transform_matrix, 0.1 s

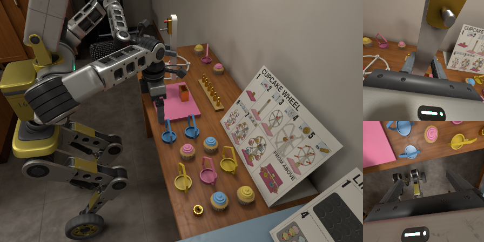R 374 -278 228, 0 0 -100, 0 -100 0, 110. L 509 27 257, 94 -3 -33, -4 -100 -2, 39. Base. Camera 274 -897 768, 21 69 -70, 96 -29 0
right matrix: 1.000 0.000 0.000 0.374 0.000 -1.000 0.000 -0.278 0.000 0.000 -1.000 0.228; gripper: 0.110
left matrix: 0.332 -0.038 0.943 0.509 -0.031 -0.999 -0.029 0.027 0.943 -0.020 -0.332 0.257; gripper: 0.039
base: 0.000 0.000 0.000

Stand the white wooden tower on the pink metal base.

left matrix: 0.311 -0.020 0.950 0.514 -0.011 -1.000 -0.018 0.021 0.950 -0.005 -0.311 0.250; gripper: 0.030
